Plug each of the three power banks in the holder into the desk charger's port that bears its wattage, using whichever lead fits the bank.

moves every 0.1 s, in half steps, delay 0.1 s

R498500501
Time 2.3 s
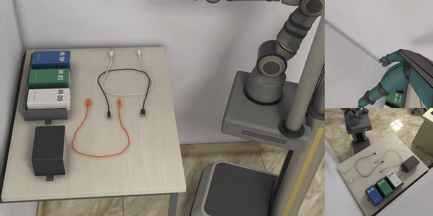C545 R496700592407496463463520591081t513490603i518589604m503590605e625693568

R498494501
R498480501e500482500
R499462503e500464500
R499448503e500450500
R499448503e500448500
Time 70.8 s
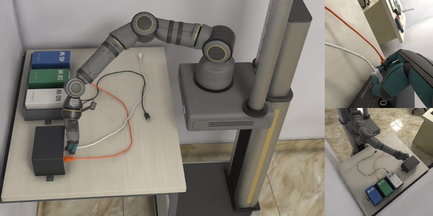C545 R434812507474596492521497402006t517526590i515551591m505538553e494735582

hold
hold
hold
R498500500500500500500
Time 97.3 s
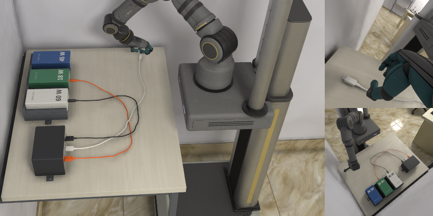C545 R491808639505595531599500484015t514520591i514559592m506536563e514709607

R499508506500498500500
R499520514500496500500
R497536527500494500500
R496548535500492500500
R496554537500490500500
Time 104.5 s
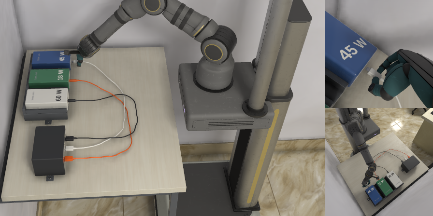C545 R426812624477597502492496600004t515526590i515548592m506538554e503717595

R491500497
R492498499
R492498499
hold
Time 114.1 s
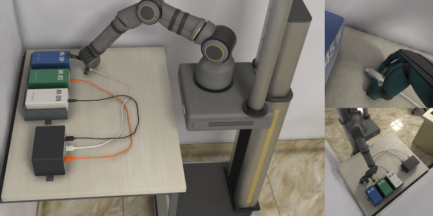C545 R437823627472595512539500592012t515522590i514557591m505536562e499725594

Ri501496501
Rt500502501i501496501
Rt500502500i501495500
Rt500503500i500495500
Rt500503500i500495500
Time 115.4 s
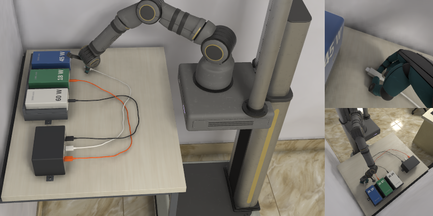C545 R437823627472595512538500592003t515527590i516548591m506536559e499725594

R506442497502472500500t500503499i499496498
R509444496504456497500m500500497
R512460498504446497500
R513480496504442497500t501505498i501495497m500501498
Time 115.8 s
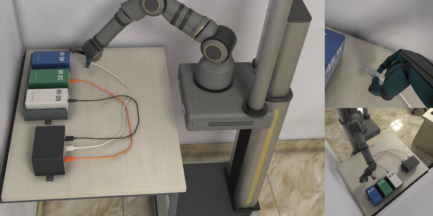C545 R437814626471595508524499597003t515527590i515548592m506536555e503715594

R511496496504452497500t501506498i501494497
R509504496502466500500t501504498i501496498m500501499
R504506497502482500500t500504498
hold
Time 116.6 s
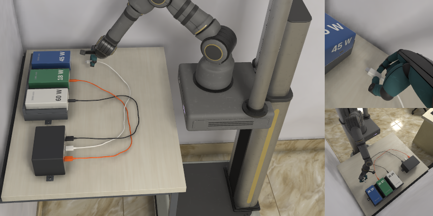C545 R440812625470596501490496599004t515527590i516548592m506538553e507708594

R475498498500502500500
R457498497498504500500
R446500495498504502500
R448500495
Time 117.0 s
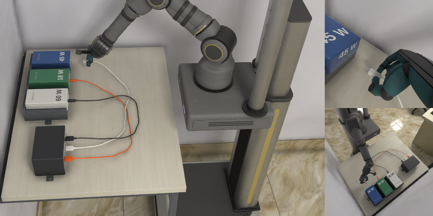C545 R435812625470596501492497600004t515527590i516548592m506538553e506710594

R457500496500502502500t500505498i500495497
R469498497t500504499i500496498
R479498498
R489500498i501496498
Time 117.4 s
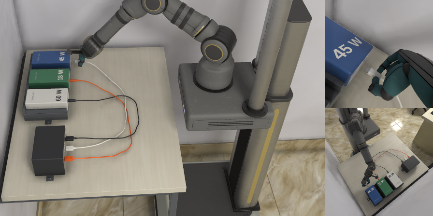C545 R427812624470595501493496600004t515527590i515548592m506538553e503715594

hold
R498498500
hold
hold
R498500500500498500500
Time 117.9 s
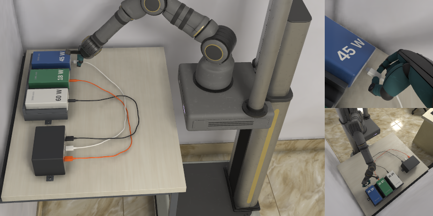C545 R426812624469595501493496600004t515527590i516548592m506538553e503716594

R494500499
R492500499
R491500497
R491500497
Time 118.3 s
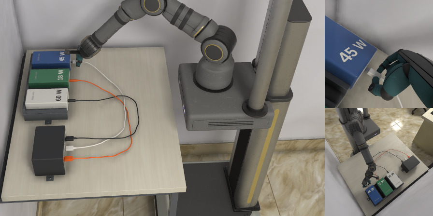C545 R425812624469595501492496600004t515527590i516548592m506538553e502716594

R491500497
hold
Rt501505498i501495497
Rt502506498i501494497
Rt502507497i501493496
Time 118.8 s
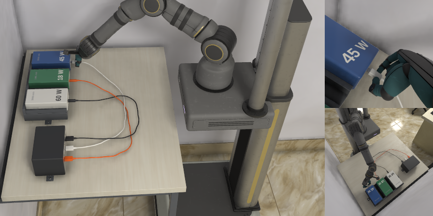C545 R425812624470595501492496600004t514527590i516548592m506538553e502717594

Rt502508497
Rt502510495i502490494
R496498501502500500500t503516492i503486491
R494498501504500499500t503516491i503485490
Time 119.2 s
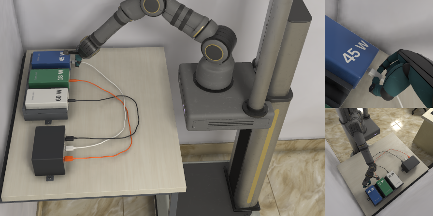C545 R424812624469595501492496600004t514527590i515548592m506538553e502717594

R492500499506500499500t503517491i503484490
R491500497508502501500
hold
hold
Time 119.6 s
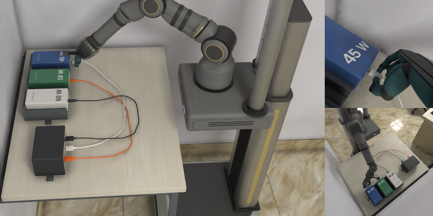C545 R424812624470595504493493600003t514527590i516548592m506538553e501718593

hold
R494500499
hold
hold
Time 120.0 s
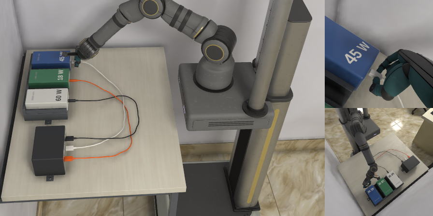C545 R424812624469595506493492599003t513527590i516548592m506538553e501718593

hold
R491500497
R487500496
R483500497
R481500495
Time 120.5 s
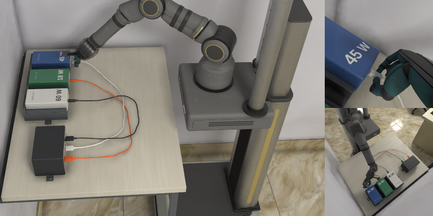C545 R423812624469595506493492599003t513528590i516548592m506538553e501719593

hold
R485500497500498500500t506516491i503483488
hold
R492500499
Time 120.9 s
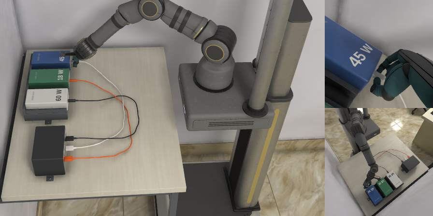C545 R422812623470595506493492599003t512527590i516548592m506538553e500720592

hold
Rt505513494i502487491
R494500499t502505498i501495497
Rt500499500i500501500
R496500501
R500500500t500498500i499502500
R504500501t500497500i499503500
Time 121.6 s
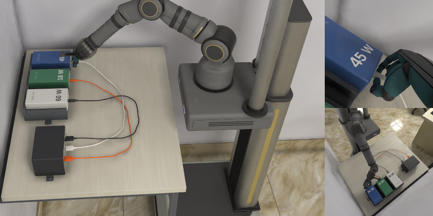C545 R421812623469595506493492599005t512526590i516549592m506538553e500720593

Rt500494500i499508500m500500501
R504498501t500490501i498512499m500499505
Rt500488501i498515499m500499506
R504492501t501491501i499510499m500499506
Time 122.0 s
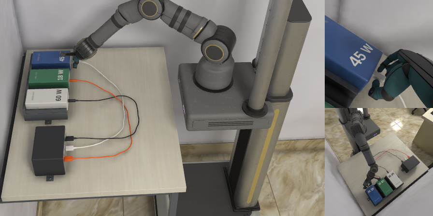C545 R422812623470595506493492599014t512520590i515557592m506537555e500719593

R506484501t501496500m500500505
R515468503
R527454503
R546438506
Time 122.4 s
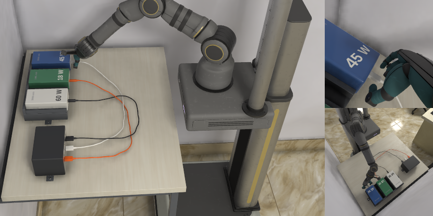C545 R423809624470595506493492599027t513512591i514566591m506536561e502717593

R564430507
R579426508
R587426511
R589428511
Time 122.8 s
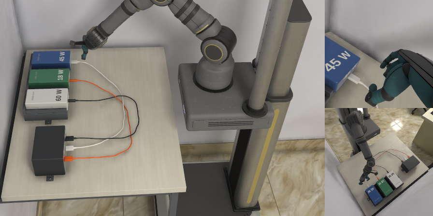C545 R433798625469595506493492599027t513512591i514567591m506537562e510703592

R587432511
R570446508
R550462505
R525480504
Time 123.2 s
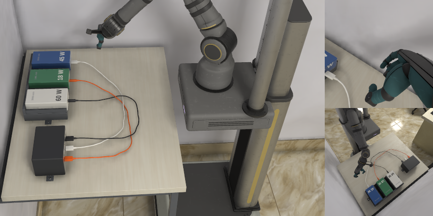C545 R449785626469595506493492599027t513512591i514567591m506537562e524690589

hold
hold
hold
R500500500
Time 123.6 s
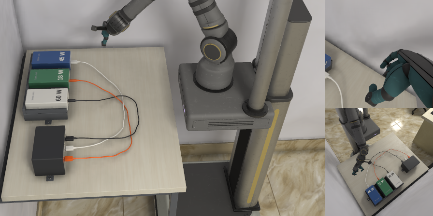C545 R452783626469595506493492599027t513512591i514567591m506537562e527688588

hold
hold
hold
hold
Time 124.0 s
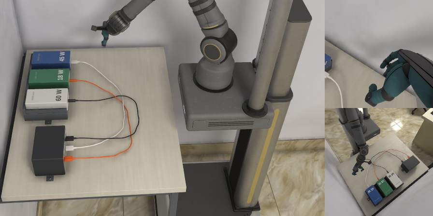C545 R452783626470595506493492599027t513512591i514567591m506537562e527688588

hold
hold
hold
hold
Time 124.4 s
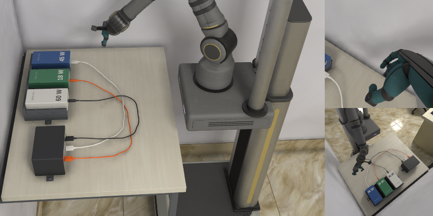C545 R452783626470595506493492599027t513512591i514567591m506537562e527688588

done
